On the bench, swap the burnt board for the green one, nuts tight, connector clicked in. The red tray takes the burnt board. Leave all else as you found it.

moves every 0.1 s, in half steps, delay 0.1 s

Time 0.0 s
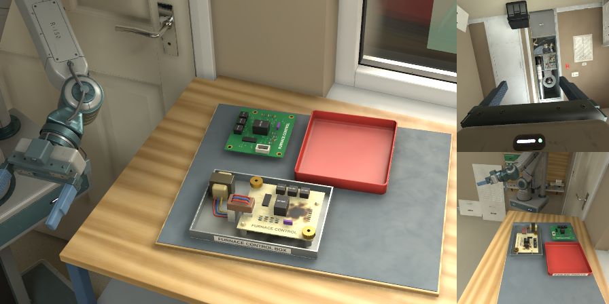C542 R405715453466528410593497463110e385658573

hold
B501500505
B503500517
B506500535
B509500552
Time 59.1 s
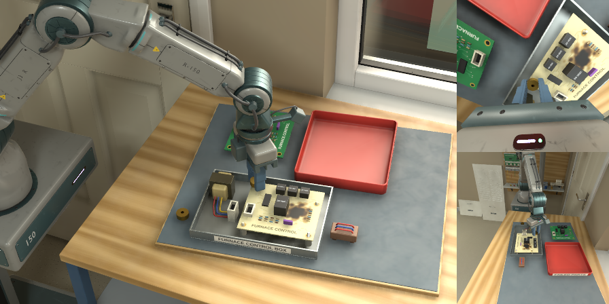C542 R499770525501600500555500416023e422668526

R496498499500388502500
R498498499500388502500
R498498499500388500500
R498498499500390500500
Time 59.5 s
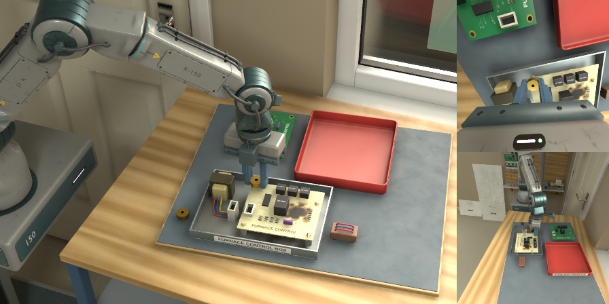C542 R499770525501600500598499480023e422669519

R498498499498390500500
R498498499498388500500
R498500499500388500500
R498500499500388502500
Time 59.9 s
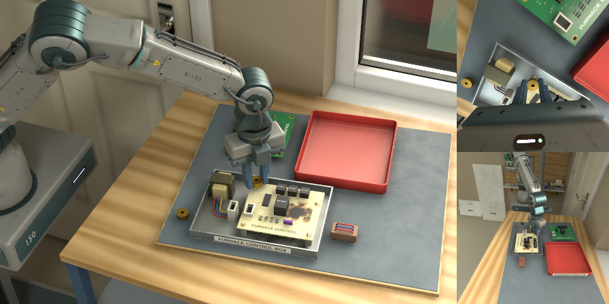C542 R499770525501600500583499555023e421670513

R498500500500388502500
R498500500500388502500e500512473
R498500500500390500500
R500500500500396500500
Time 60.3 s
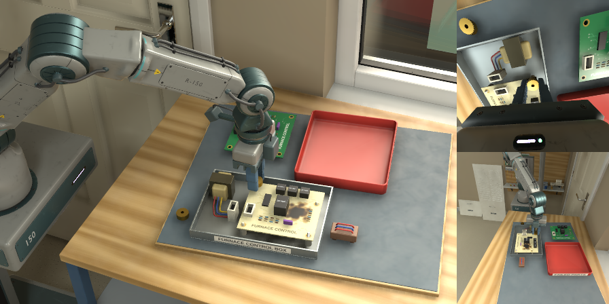C542 R499769525501600501520499598023e421673506

R500500500498432500500
R500500500498472500500
hold
hold
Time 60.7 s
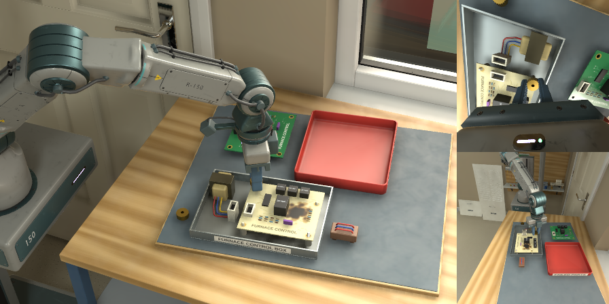C542 R499769525501600501489499599023e421674504

R500500500500544500512
R500500500500588500500
R500500500500610500500
R500498500500612500500
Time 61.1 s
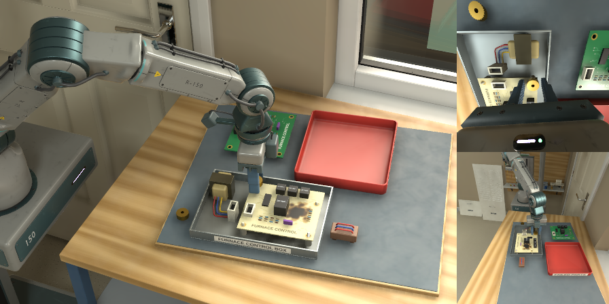C542 R499770525501600501528499596035e421673506

R500498498500612500500
R500498500500612500500
R498500500500612500500
R500500500500612500500
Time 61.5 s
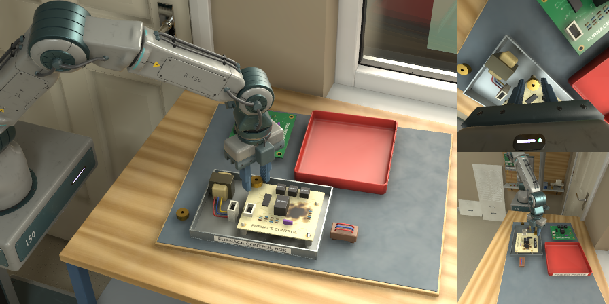C542 R499770525501600501592499539035e421670515

R500500500500610500500
R500500500500610500500
R500500500500612500500
R500498500500612500500
